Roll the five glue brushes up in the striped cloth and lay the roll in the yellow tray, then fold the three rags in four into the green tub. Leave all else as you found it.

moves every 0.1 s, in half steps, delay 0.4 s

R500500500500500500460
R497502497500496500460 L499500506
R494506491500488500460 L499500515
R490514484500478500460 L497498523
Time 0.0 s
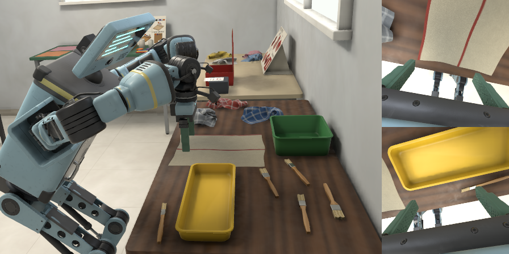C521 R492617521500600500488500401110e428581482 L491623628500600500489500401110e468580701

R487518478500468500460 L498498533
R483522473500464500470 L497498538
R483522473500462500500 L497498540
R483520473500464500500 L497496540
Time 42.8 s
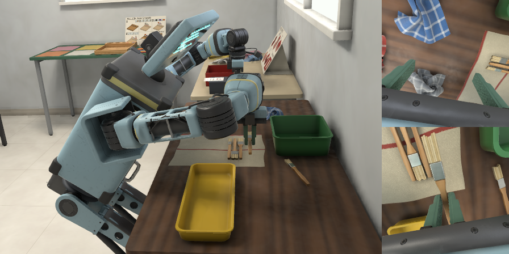C521 R543643576500600500599500488013e512592503 L544620673500600500489500401110e500591731

R481544568e514510558
R488554538e509516531
R497546513e508526508
R500526500e504516499
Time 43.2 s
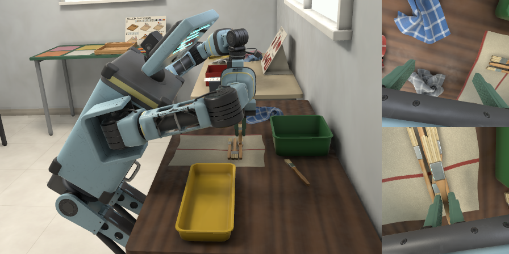C521 R537643597500600500599500489013e518590520 L544620673500600500489500401110e500591731

R500512498
hold
hold
R502508500
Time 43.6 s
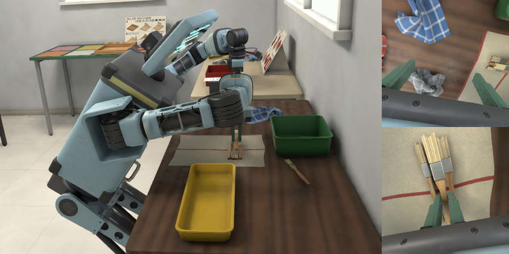C521 R535654604500600500599500489013e520594528 L544620673500600500489500401110e500591731

R504518499
R504522499
R502520500
R500512502
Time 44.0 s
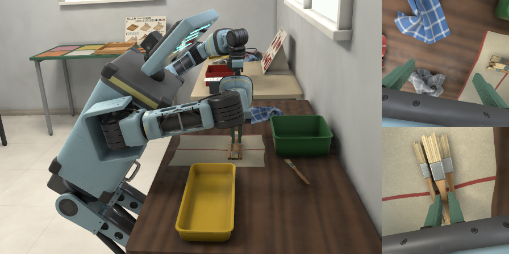C521 R535654604500600500599500489013e521595528 L544620673500600500489500401110e500591731

hold
R500500500
hold
R500500500500500500519
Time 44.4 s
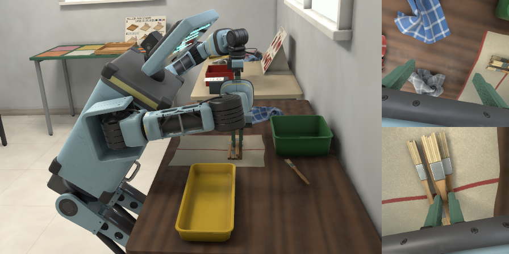C521 R536659603500600500599500489013e521597528 L544620673500600500489500401110e500591731

R500500500
hold
hold
hold
hold
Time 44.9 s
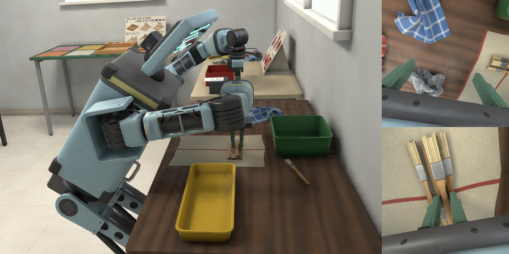C521 R536659604500600500599500489026e521597528 L544620673500600500489500401110e500591731

R500478500
R501454498
R507434484
R510428465e487462472
R518444436498496500500e481468447
R525468416498492500500e480486433
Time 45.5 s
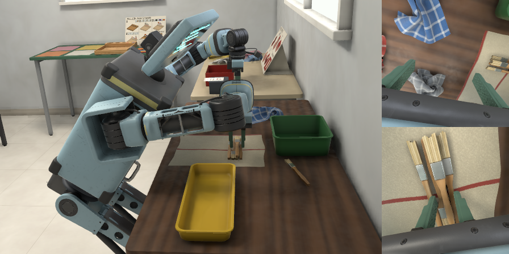C521 R536657603500600500599500489032e521597528 L544620673500600500489500401110e500591731

R529486405500490502500e478502423
R529488405500492500500
R530494402500492500500
R536494407500492500500
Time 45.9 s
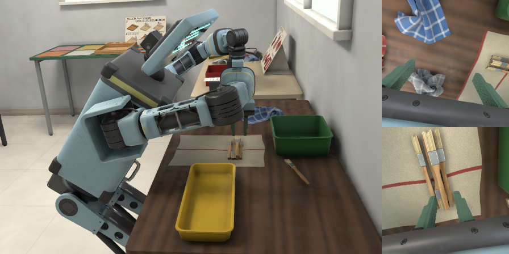C521 R538643596500600500599500490032e518590521 L544620673500600500489500401110e500591731

R548498415500490500500
R560506424498490500500e488508474
R574514439498488500500e498512492
R587518451500488498500e509512510
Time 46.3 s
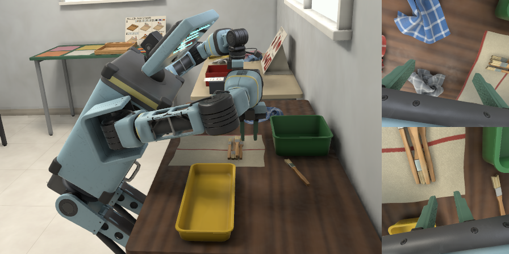C521 R545641575500600500600500496032e513591505 L544620673500600500489500401110e500591731

R591522460500488498500
R589522467500488498500
R574520472500490498500
R553514481500494498500
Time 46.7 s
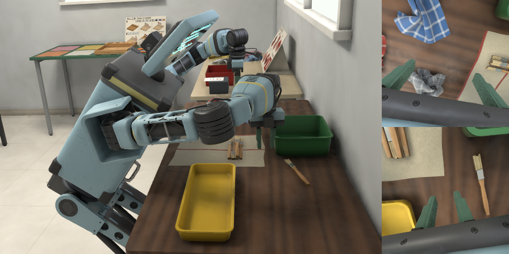C521 R557642559499600500600501504032e510594498 L544620673500600500489500401110e500591731

R527506492
hold
R502500501
hold
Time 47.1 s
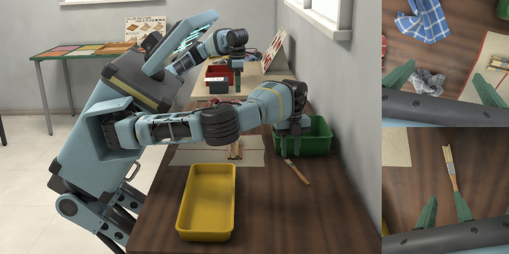C521 R575646551499600500599501513032e514597504 L544620673500600500489500401110e500591731

hold
R502524500500498500500
R502548500
R501560498e501524496
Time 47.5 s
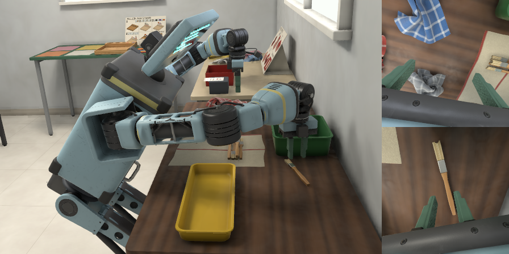C521 R579647550500600500599500514032e515598507 L544620673500600500489500401110e500591731

R503556497
R502536500
hold
hold
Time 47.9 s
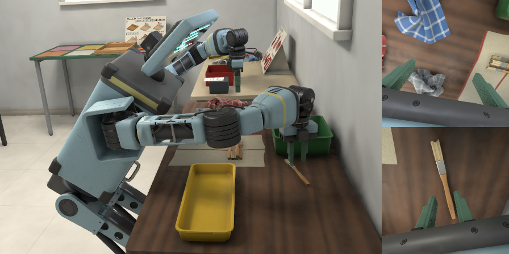C521 R579652550500600500599500515032e516601506 L544620673500600500489500401110e500591731

hold
hold
R500502500
R500506500
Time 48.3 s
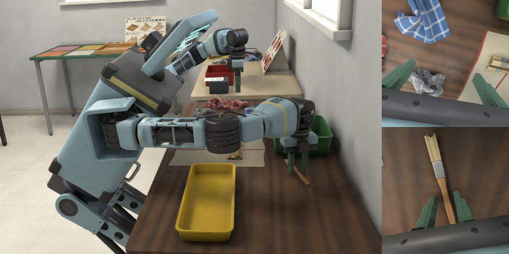C521 R580660549500600500599500515032e516604506 L544620673500600500489500401110e500591731

R500510500
R500510500
R500508500
R500508500
R500508500
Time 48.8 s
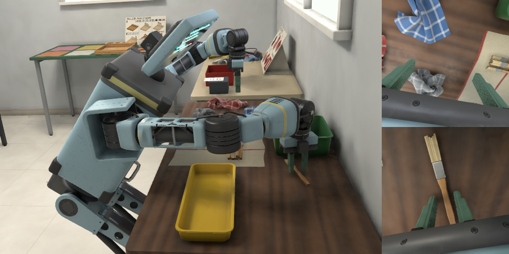C521 R580661549500600500599500515032e516604506 L544620673500600500489500401110e500591731

R500508500
R500500500
hold
hold
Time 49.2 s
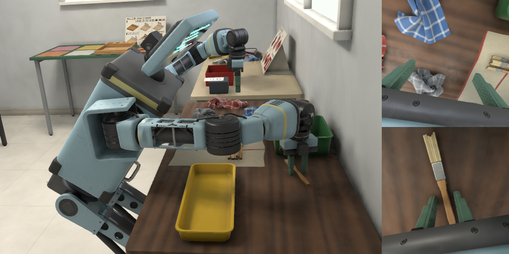C521 R580662549500600500599500515032e516606506 L544620673500600500489500401110e500591731

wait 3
R500500500500500500493
R500498500
R500498500502500500493
hold
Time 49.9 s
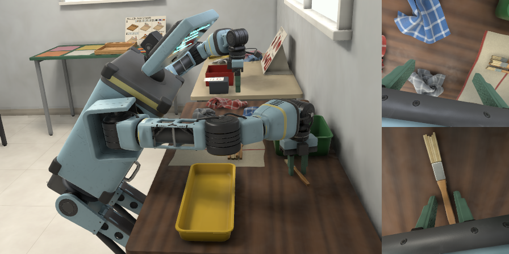C521 R580662550500600500599500515032e516606506 L544620673500600500489500401110e500591731

R500500500500500500493
hold
R500500500500500500495
hold
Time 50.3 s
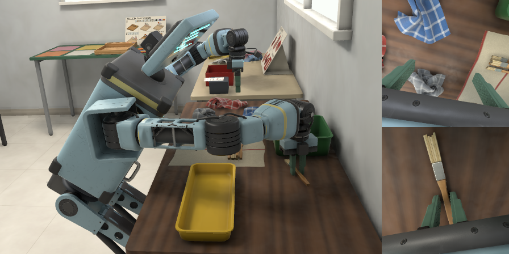C521 R580662550500600500599500515018e516606506 L544620673500600500489500401110e500591731

R500500500500500500495
hold
R500496500
R498480499
R491458498500502500500
R478434503498504500500
